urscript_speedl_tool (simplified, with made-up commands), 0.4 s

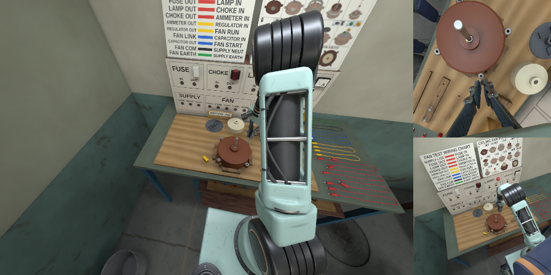R 247 594 493, 1 100 0, -57 1 82, 9. Base. Camera 721, 0 78 63, 100 0 0

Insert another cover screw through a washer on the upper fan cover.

speedl(in_tool([0.018, 0.001, 0.020, 0.00, 0.00, 0.00]), a=5)
rq_move(255)
set_base([0.000, 0.000, 0.000])
